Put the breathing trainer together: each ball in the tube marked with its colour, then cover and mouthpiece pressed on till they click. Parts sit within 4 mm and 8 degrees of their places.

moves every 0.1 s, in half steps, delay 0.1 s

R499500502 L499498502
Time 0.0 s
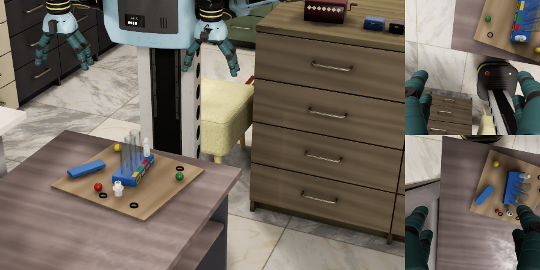C529 R408671657500600500597500478112t519434631i519566631m481566631r481434631e375630725 L504678662500600500403500522112t519566631i519434631m481434631r481566631e561635712

hold
B502500498
B503500495
B505499493
B506499492
B507499490
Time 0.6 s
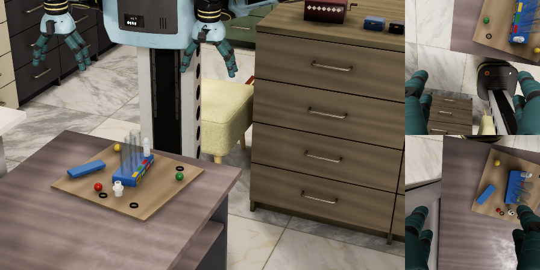C529 R406672656500600500597500476112t519434631i519566631m481566631r481434631e374630725 L502678661500600500403500524112t519566631i519434631m481434631r481566631e560635709

B508499488
R499498504 B509498487
B510498487
B510498486
B510499486
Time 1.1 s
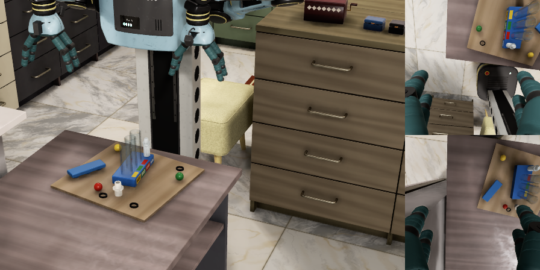C529 R398672655500600500596500472112t519434631i519566631m481566631r481434631e370630725 L494678655500600500404500528112t519566631i519434631m481434631r481566631e554635701

B510499486
B510499487
B509499488
B507499490
B506499491
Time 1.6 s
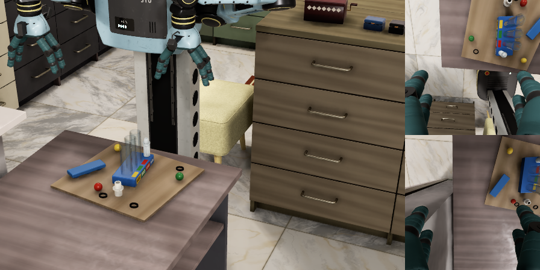C529 R390672653500600500594500467112t519434631i519566631m481566631r481434631e365630724 L486678648500600500406500533112t519566631i519434631m481434631r481566631e548635691

B505499493
B504499495
B502499497
hold
B501500499
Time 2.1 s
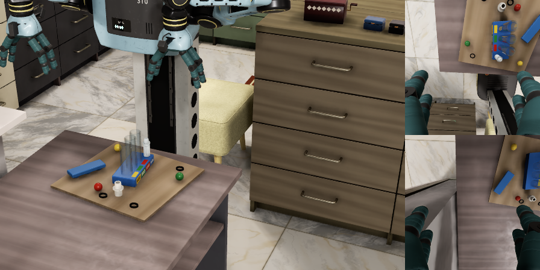C529 R385672652500600500594500465112t519434631i519566631m481566631r481434631e362630725 L481678645500600500406500535112t519566631i519434631m481434631r481566631e545635687

B502500498
B503500496
B503500495
B504499494
B504499494
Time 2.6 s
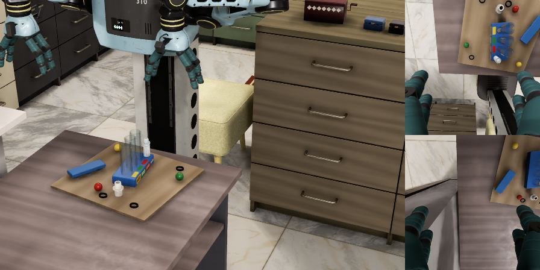C529 R384672652500600500593500464112t519434631i519566631m481566631r481434631e361630724 L479678644500600500407500536112t519566631i519434631m481434631r481566631e543635685

B505499494
B505500493
B505500493
B504499494
B503499495
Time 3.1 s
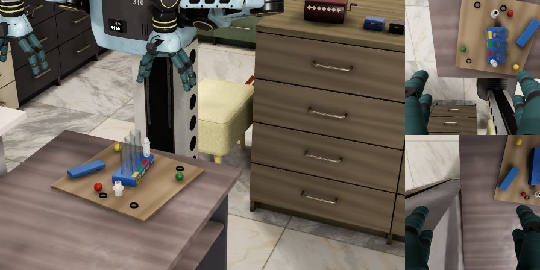C529 R379672652500600500592500462112t519434631i519566631m481566631r481434631e359630725 L475678641500600500408500538112t519566631i519434631m481434631r481566631e540635680

B503500496
hold
B501500499
hold
hold
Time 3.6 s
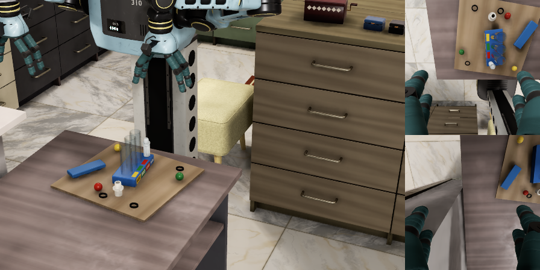C529 R377672652500600500592500460112t519434631i519566631m481566631r481434631e358630725 L473678640500600500408500539112t519566631i519434631m481434631r481566631e538635678

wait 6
Rr500499500
hold
hold
hold
hold
hold
Rr500500499
hold
hold
R498500507 L501502502t500499500i500501500m500501500r500499500
R492498523 L503522503502496499500t500488500i500512500m500512500r500488500
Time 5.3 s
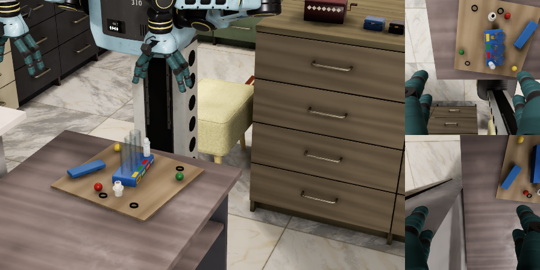C529 R377672652500600500592500460112t519434631i519566631m481566631r481435631e358630725 L473678640500600500408500539112t519566631i519434631m481434631r481566631e538635678

R485498542r500499500 L507548504504490499500t500488500r500488500
R481498562 L514576504505482496500t500489500i500511500m500511500r500489500
R476498574 L518594503507478496500t500489500i500511500m500511500r500489500
R477500576 L521606502508476498500t500489500i500511500m500511500r500489500
R479500569 L521610502510476497500t500489500i500511500m500511500r500489500e509532495
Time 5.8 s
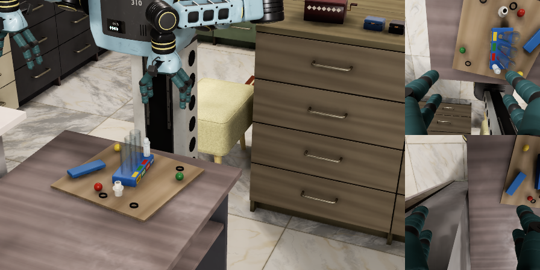C529 R374672663500600499592500460112t519434631i519566631m481566631r481433631e349628733 L475693640502600504404500529083t519548631i519450632m481450632r481550632e540640677

R483500555 L523612499510476499500t500489500i500511500m500511500r500489500e505528494
R487498541 L523610499508476500500t500489500i500511500m500511500r500489500e502530493
R491498526 L521608500508476500500t500489500i500511500m500511500r500489500e504540493
L521604502508476500500t500495500i500511500m500511500r500488500e502544491
R500500506e502494501 L519594501506478498500t500495500i500505500m500505500r500495500
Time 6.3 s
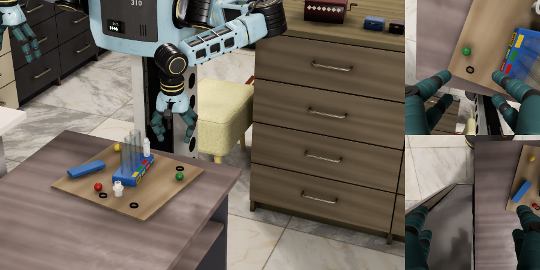C529 R371671672500600500592500460112t519434631i519566631m481566631r481433631e341629742 L480718640501599513401500510049t519531632i519466632m481466632r481534632e542648676

L515582500506482498500t500496499i500506499m500506499r500495499
L509564502504486501500t500492498i500511497m500511497r500490497
L505548503502490501500t500499500i500502500m500502500r500498500
L502526501t500493499i500510498m500510498r500489498
L501510502t500502501i500497501m500497501r500502501
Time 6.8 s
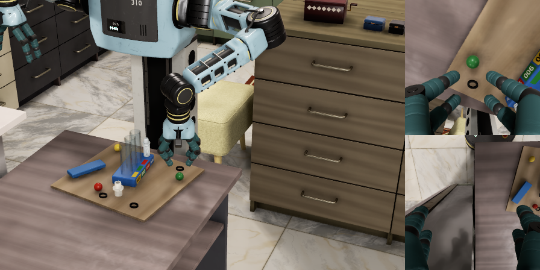C529 R371672673500600500592500460112t519434631i519566631m481566631r481433631e341628743 L483735640500598518400500498034t519525631i519475630m481475630r481525630e541654674

Li500497501
Lm500495501
hold
Li500499500
hold
L499496502
R499498504 L499496504
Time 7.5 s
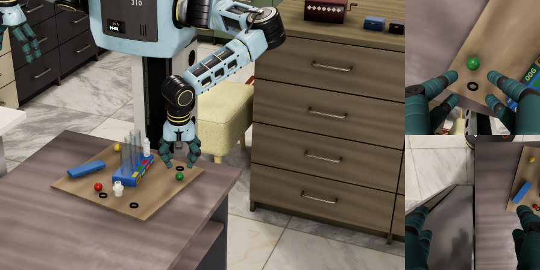C529 R371672673500600500592500460112t519434631i519566631m481566631r481433631e341628743 L483735639500599517400500497037t519527631i519473631m481473631r481526631e540654674

hold
hold
hold
L501520502
L498540501500498500500e488522489
L498546501e488528489
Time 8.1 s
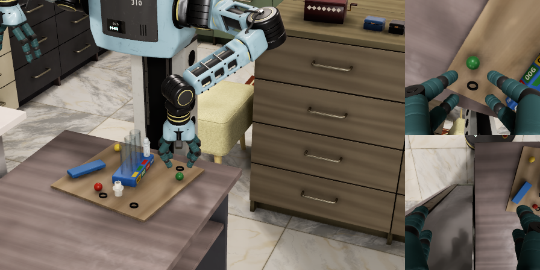C529 R371671673500600500592500460112t519434631i519566631m481566631r481433631e341628743 L483736640499599517400500497037t519527631i519473631m481473631r481526631e540655674

L501538502e489520491
L501524502e494510495
hold
hold
hold
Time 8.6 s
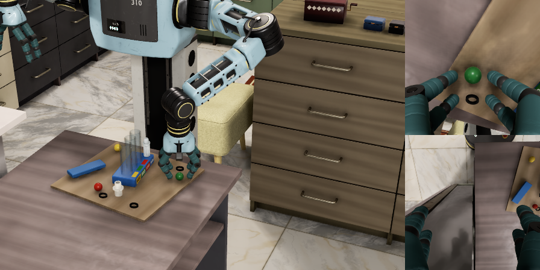C529 R371671673500600500592500460112t519434631i519566631m481566631r481433631e341628743 L483744639499598517400500497037t519527631i519473631m481473631r481526631e539658673

Lt500494500i500506500m500506500r500494500
Lt500488500i500512500m500512500r500488500
Lt500493500i500506500m500506500r500494500
Lt500495498i500507498m500507498r500493498
Lt500494498i500510497m500509497r500491497
Li500509497
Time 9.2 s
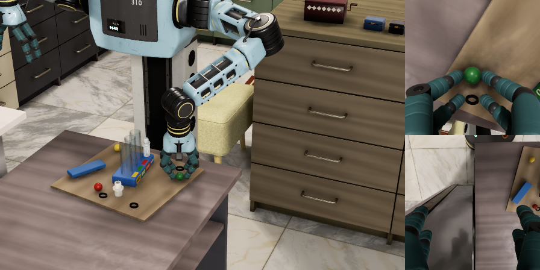C529 R371671673500600500592500460112t519434631i519566631m481566631r481433631e341628743 L483744640499599517400500497021t519518631i519481631m481482631r481518631e539658673

L501494502
L499474502500498500500
L499448502500496500500
L493418504500494500500
L483400505500492500500
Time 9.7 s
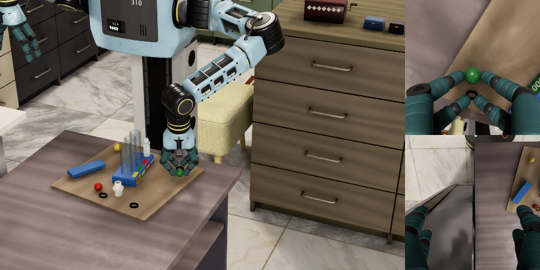C529 R371672673500600500592500460112t519434631i519566631m481566631r481433631e341628743 L483740639499599517400500495018t519517631i519482631m481490628r481510628e540657673

L465396508500490500500
L445402512502490499500
L424418517502490499500e457464475
L406436520501490498500
L397454520499490498500
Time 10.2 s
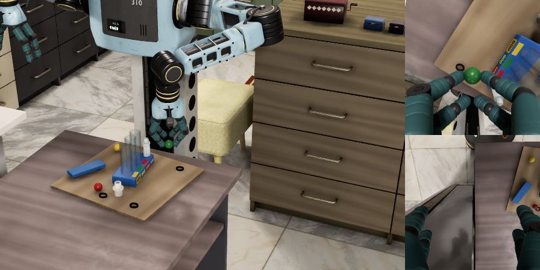C529 R371671673500600500592500460112t519434631i519566631m481566631r481433631e341628743 L474718641498599517401500488018t519517631i519482631m481490628r481510628e539651673

L399468520500490500500
L410484519501492502500
L426498518501494502500
L452512512501496502500
L475522507501496502500
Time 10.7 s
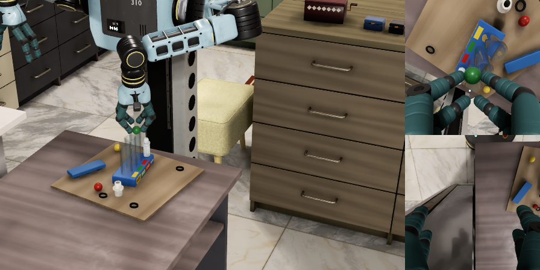C529 R370672673500600500592500460112t519434631i519566631m481566631r481433631e341628743 L452712645498599517402501481018t519517631i519482631m481490628r481510628e523646666

L490518503
L499510502
L501502502498500501500
hold
hold
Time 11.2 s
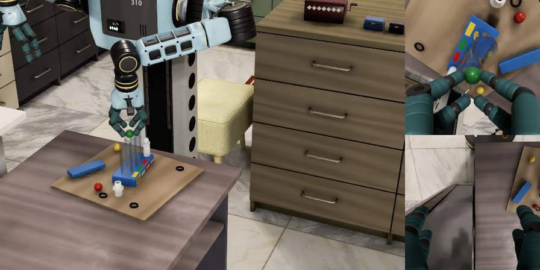C529 R371671673500600500592500460112t519434631i519566631m481566631r481433631e341628743 L449715646497598517402500480018t519517631i519482631m481490628r481510628e521648665

Lt500496499i500506498
Lt500499500i500502500
Lt500501500i500499500m500499500r500501500
Lt500503500i500497500m500497500r500503500
Lt500505500i500495500m500494501r500506501
Lt500509500i500491500m500488502r500513502
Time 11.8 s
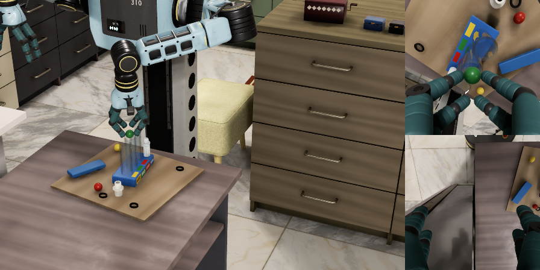C529 R371672673500600500592500460112t519434631i519566631m481566631r481433631e341628743 L449715646497599517402500480022t519519631i519481631m481489628r481510628e521647665

Lt500506500i500494500m500488502r500513502
Lm500490502
Lt500501500m500494501r500506501
hold
L500496500m500498500
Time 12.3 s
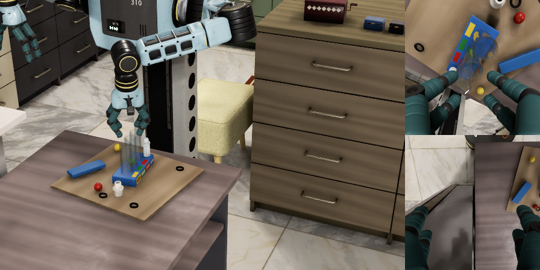C529 R371671673500600500592500460112t519434631i519566631m481566631r481433631e341628743 L449715646497599517402500480037t519526631i519474631m481475631r481524631e521647665

L491480492500498500500
L480466481500494500500r500501500e474484495
L456470459500492500500e444486487
L437486437500490500500e415496481
L425510424500488500500
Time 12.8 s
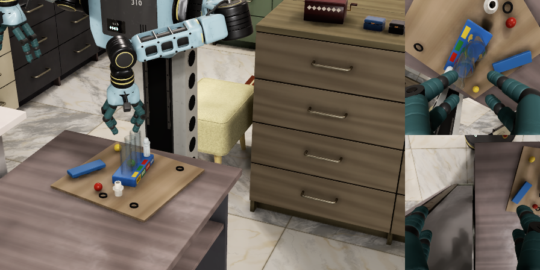C529 R371671673500600500592500460112t519434631i519566631m481566631r481433631e341628743 L445711642496598517403500477037t519527631i519474631m481474631r481526631e517645664

L425532424498488501500
L437560437498488501500
L453580454496488501500
L471588473496488501500
L486584488496490501500
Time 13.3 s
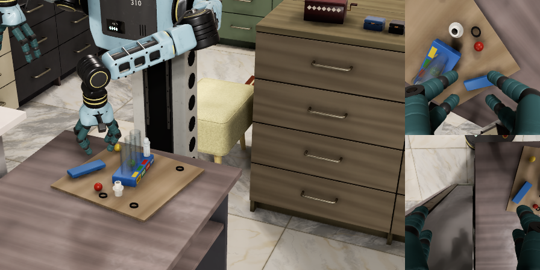C529 R370672673500600500592500460112t519434631i519566631m481566631r481433631e341628743 L430720627495598518405501468037t519527631i519474631m481474631r481527631e495652661

L497570497
L500554500498496501500
L501530502
hold
hold
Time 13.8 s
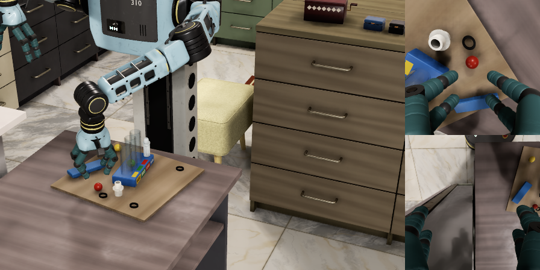C529 R370671673500600500592500460112t519434631i519566631m481566631r481433631e341628743 L428734625494598516407501463037t519527631i519474631m481474631r481527631e491660661

hold
hold
hold
L503522503
L503542503
L503550503500498500500
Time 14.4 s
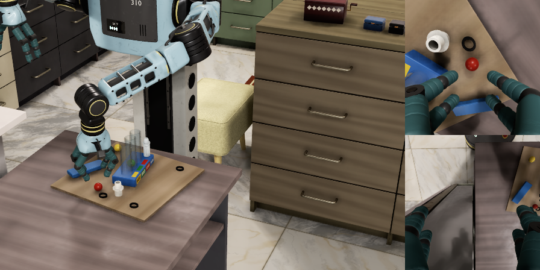C529 R370671673500600500592500460112t519434631i519566631m481566631r481433631e341628743 L428737625494599516407500463037t519527631i519474631m481474631r481527631e491661661

L501540502
L501524502
hold
hold
hold
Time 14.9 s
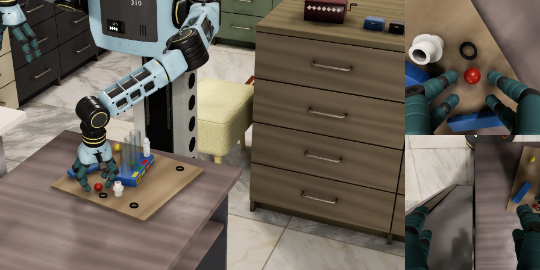C529 R370671673500600500592500460112t519434631i519566631m481566631r481433631e341628743 L428744625494599516407500462037t519527631i519474631m481474631r481527631e489665661

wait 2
Lt500488500i500512500m500511500r500489500
Lr500488500
Lt500497500i500503500m500503500r500497500
Lt500496498i500506498m500506498r500494498
Lt500495498i500509497m500507498r500493498
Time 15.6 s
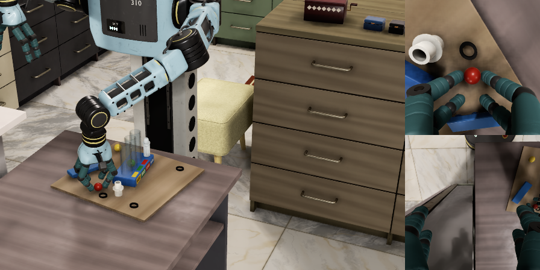C529 R370672673500600500592500460112t519434631i519566631m481566631r481433631e341628743 L428744625494599516407500462022t519519631i519481631m481481631r481518631e489665661

Lt500494498m500508498r500492498
L501484504500504500500
L503456503501510502500
L506424505501518502500
L508396506500524500500
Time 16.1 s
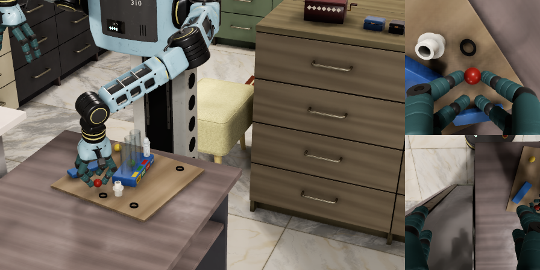C529 R370672673500600500592500460112t519434631i519566631m481566631r481433631e341628743 L428739625494598516406500466019t519517630i519482631m481489629r481511629e490663661

L516384518500528500500
L529384533500530500500e542436502
L545400553500530500500e564438506
L562424573502530499500
L572450589502530499500
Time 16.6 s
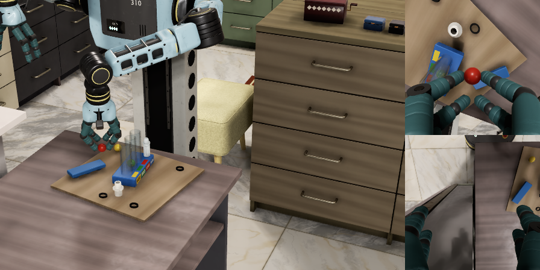C529 R370672673500600500592500460112t519434631i519566631m481566631r481433631e341628743 L434715632497599516401499488019t519517630i519482631m481489629r481510629e500650661

L579472596502530499500
L576490592502528499500
L566504581503524497500
L547516561503518497500
L530526537504514499500
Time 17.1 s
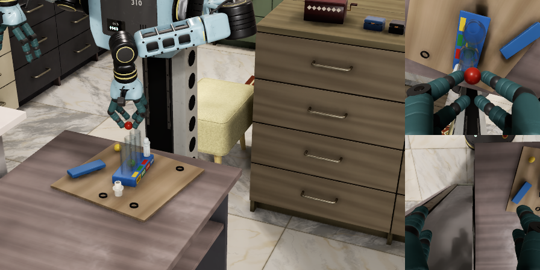C529 R371671673500600500592500460112t519434631i519566631m481566631r481433631e341628743 L450711651501599516400500509019t519517630i519482631m481489629r481510629e521646665

L515526521502508499500
L507516508
hold
hold
L501500502
hold
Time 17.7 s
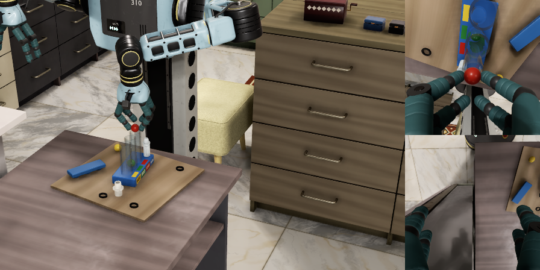C529 R371671673500600500592500460112t519434631i519566631m481566631r481433631e341628743 L453715654502599517401500514019t519517630i519482631m481489629r481510629e525648666

hold
Lt500496499i500506498
Lt500499500i500502500
Lt500501500i500499500m500499500r500501500
Lt500503500i500497500m500496500r500504500
Lt500505500i500495500m500494501r500506501
Lt500509500i500491500m500488502r500512502
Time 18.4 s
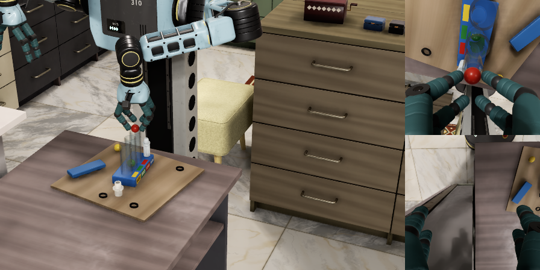C529 R371671673500600500592500460112t519434631i519566631m481566631r481433631e341628743 L453715654502599517401500514023t519519631i519480631m481487629r481512629e525648666

Lt500506500i500494500m500488502r500512502
hold
Lm500495501r500506501
Lm500497500r500503500
L499498504m500498500
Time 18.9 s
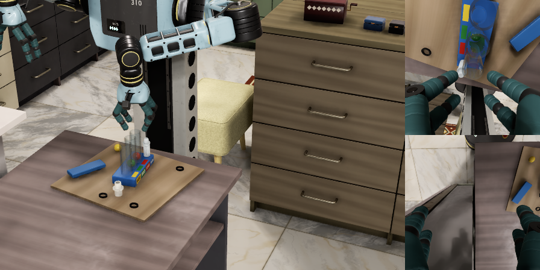C529 R371671673500600500592500460112t519434631i519566631m481566631r481433631e341628743 L453715654502599517401500514037t519526631i519474631m481475631r481525631e525648666

L491488517r500501500e494488500
L479482533500502500500e487486498
L461498560e471488492
L447526581e454498485
L441550591e440508480
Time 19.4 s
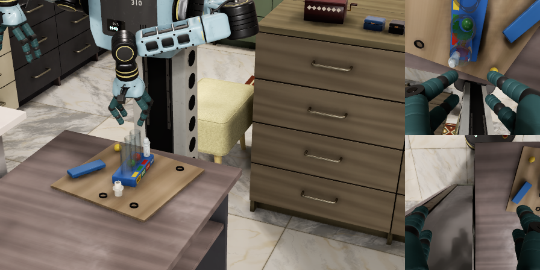C529 R371671673500600500592500460112t519434631i519566631m481566631r481433631e341628743 L449714662502599517401500514037t519526631i519474631m481474631r481526631e522646666

L443562588e435516480
L453570573e440522482
L466570554
L481564533
L492552517
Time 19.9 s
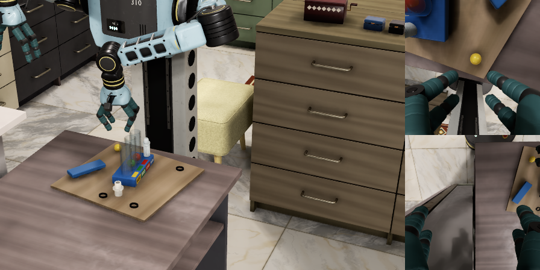C529 R370672673500600500592500460112t519434631i519566631m481566631r481433631e341628743 L438729678503598517401501515037t519526631i519474631m481474631r481526631e509649662

L498532507
L501514502
hold
hold
L500522500
